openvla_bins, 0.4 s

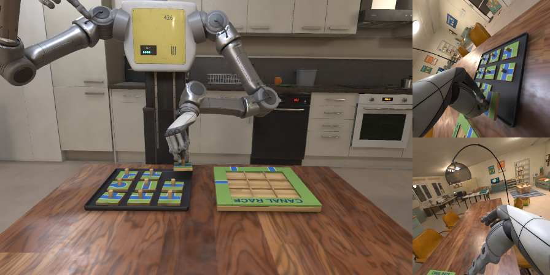R -322 -324 665, 75 66 -2, -13 12 -98, 104, tips 9 -10 133, 25 112 135, 7 113 135, -11 113 131. L -74 68 861, 23 97 -3, 61 -12 79, 0, tips 17 -39 134, 18 -62 135, 7 -47 73, -11 -43 65. Camera 351, 1 -97 -25

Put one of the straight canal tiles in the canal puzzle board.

129 128 128 128 128 128 255 128 128 128 128 128 128 128 128 128 128 128 128 203 118 122 123 130 133 0 128 128 128 128 128 128 128 128 126 128 127 126
